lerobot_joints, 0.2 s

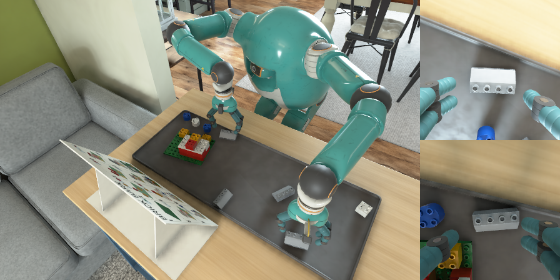R joints 134 27 -83 88 104 -85 -32, 448 103 61, 0 0 -100, -51 86 0, 71, tips 0 -45 145, 12 43 147, -12 43 147. L joints 119 86 -95 56 -73 87 -63, 576 548 61, -1 1 -100, 53 -85 -1, 76, tips 0 47 146, 12 -46 147, -12 -45 147. Torso joints 335. Base. Camera 921 679 775, -39 -57 -72, -77 63 -8
{"right_j1.pos": 133.5, "right_j2.pos": 27.3, "right_j3.pos": -83.1, "right_j4.pos": 87.7, "right_j5.pos": 103.9, "right_j6.pos": -84.8, "right_j7.pos": -32.3, "right_grip.pos": 56, "right_thumb_x.pos": 0.0, "right_thumb_y.pos": -44.5, "right_thumb_z.pos": 145.3, "right_index_x.pos": 11.5, "right_index_y.pos": 43.2, "right_index_z.pos": 146.9, "right_middle_x.pos": -11.5, "right_middle_y.pos": 43.3, "right_middle_z.pos": 146.7, "left_j1.pos": 119.3, "left_j2.pos": 86.0, "left_j3.pos": -95.0, "left_j4.pos": 56.0, "left_j5.pos": -72.8, "left_j6.pos": 87.3, "left_j7.pos": -63.3, "left_grip.pos": 60, "left_thumb_x.pos": 0.0, "left_thumb_y.pos": 46.9, "left_thumb_z.pos": 145.6, "left_index_x.pos": 11.5, "left_index_y.pos": -46.2, "left_index_z.pos": 146.9, "left_middle_x.pos": -11.5, "left_middle_y.pos": -45.4, "left_middle_z.pos": 146.7, "t1.pos": 335.4, "forward.pos": 0.0, "left.pos": 0.0, "turn_left.pos": 0.0}

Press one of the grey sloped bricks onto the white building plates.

{"right_j1.pos": 133.5, "right_j2.pos": 27.3, "right_j3.pos": -83.2, "right_j4.pos": 87.7, "right_j5.pos": 103.9, "right_j6.pos": -84.8, "right_j7.pos": -32.4, "right_grip.pos": 57, "right_thumb_x.pos": 0.0, "right_thumb_y.pos": -44.6, "right_thumb_z.pos": 145.1, "right_index_x.pos": 11.5, "right_index_y.pos": 43.3, "right_index_z.pos": 146.9, "right_middle_x.pos": -11.5, "right_middle_y.pos": 43.9, "right_middle_z.pos": 146.5, "left_j1.pos": 119.3, "left_j2.pos": 86.1, "left_j3.pos": -95.0, "left_j4.pos": 56.5, "left_j5.pos": -72.9, "left_j6.pos": 87.1, "left_j7.pos": -62.9, "left_grip.pos": 60, "left_thumb_x.pos": 0.0, "left_thumb_y.pos": 47.2, "left_thumb_z.pos": 145.6, "left_index_x.pos": 11.5, "left_index_y.pos": -46.5, "left_index_z.pos": 146.9, "left_middle_x.pos": -11.5, "left_middle_y.pos": -45.7, "left_middle_z.pos": 146.7, "t1.pos": 335.4, "forward.pos": 0.1, "left.pos": -0.1, "turn_left.pos": 0.0}
